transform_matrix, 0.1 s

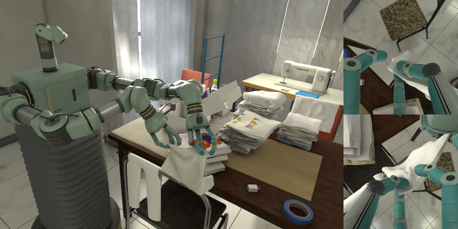R 647 121 1042, 49 35 -80, 46 -88 -10, 23, tips 0 7 139, 30 17 147, -16 6 145. L 780 126 1047, 47 -33 -82, -41 -90 13, 17, tips 0 1 142, 29 -17 147, -11 -10 146. Camera 1110 -545 1554, -52 74 -43, 81 59 3
right matrix: 0.738 0.462 0.492 0.647 0.319 -0.881 0.349 0.121 0.594 -0.101 -0.798 1.042; gripper: 0.023; thumb: 0.000 0.007 0.139; index: 0.030 0.017 0.147; middle: -0.016 0.006 0.145
left matrix: 0.778 -0.413 0.474 0.780 -0.276 -0.902 -0.333 0.126 0.565 0.128 -0.815 1.047; gripper: 0.017; thumb: 0.000 0.001 0.142; index: 0.029 -0.017 0.147; middle: -0.011 -0.010 0.146

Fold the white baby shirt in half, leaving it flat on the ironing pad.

right matrix: 0.732 0.471 0.493 0.646 0.330 -0.877 0.348 0.120 0.596 -0.092 -0.798 1.086; gripper: 0.008; thumb: 0.000 0.007 0.138; index: 0.029 0.017 0.147; middle: -0.009 0.002 0.142
left matrix: 0.786 -0.405 0.467 0.778 -0.278 -0.906 -0.318 0.127 0.552 0.120 -0.825 1.092; gripper: 0.003; thumb: 0.000 -0.003 0.140; middle: -0.004 -0.002 0.141
